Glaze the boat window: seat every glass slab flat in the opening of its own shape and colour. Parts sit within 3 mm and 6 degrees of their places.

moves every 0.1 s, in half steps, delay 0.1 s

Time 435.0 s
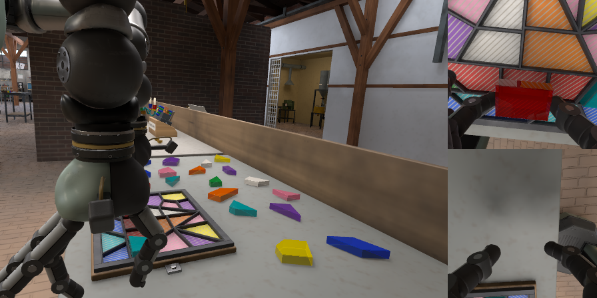C511 R468550325500600501409500458048t500467645i523603629m500532646r477603629e415440288 L453555395499600504542504409053t500537645i523422645m500466647r477416643e431450455

R498496505 L501498507
R498496505 L500498509
hold
hold
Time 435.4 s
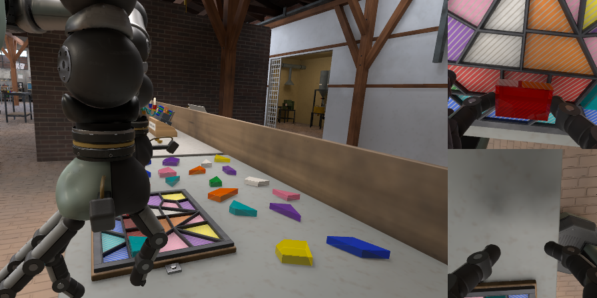C511 R468550326500600501409500458048t500467645i523603629m500532646r477603629e415440289 L453556395499600504542504409053t500537645i523422645m500466647r477416643e431450455

hold
Re500512500 L498508499502502501500
L499518497
L496522498502502501500
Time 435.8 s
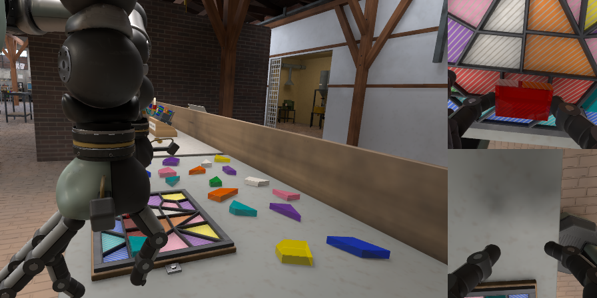C511 R468550325500600500409500458048t500467645i523603629m500532646r477603629e415440288 L453557395499600505541505409053t500537645i523422645m500466647r477416643e431451455

L497522501
L497520503
L497514501t500491499m500513498r500496497
L497508501t500497500m500504500r500499499
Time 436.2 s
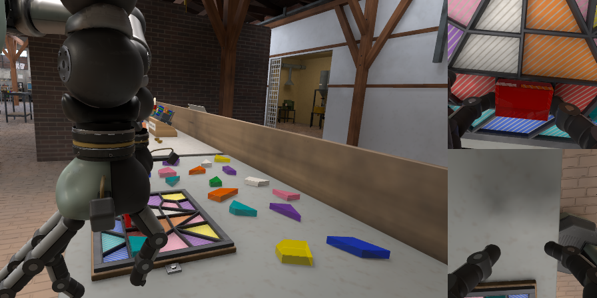C511 R468550326500600500409500458048t500467645i523603629m500532646r477603629e415441288 L453562395498600505541506409053t500537645i523422645m500466647r477416643e431455453

Lt500501500m500499500r500499500
hold
R498498504 Lt500501500
L498502504t500502500m500500499
